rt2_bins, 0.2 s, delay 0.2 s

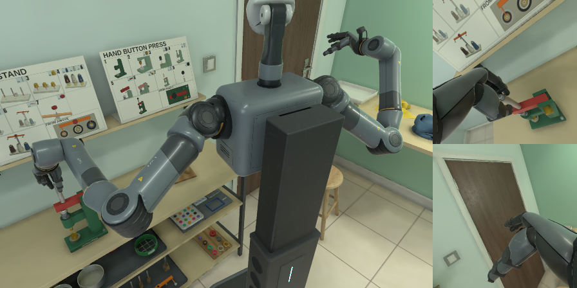R 314 -502 637, 78 46 -42, 59 -75 29, 96, tips 17 -13 122, 29 106 123, 6 107 125, -18 107 121. L 346 642 295, 0 0 -100, -91 -41 1, 21, tips 16 -28 123, 25 -66 124, 6 -66 124, -13 -40 67. Base. Camera -571 483 946, 75 -38 -54, -46 -89 -1

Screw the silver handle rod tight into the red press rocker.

0 128 128 128 128 128 128 0 128 128 128 128 128 128 128 128 128 128 128 128 129 129 128 128 127 213 224 128 126 128 128 128 128 128 130 128 128 128 128 128 128 128
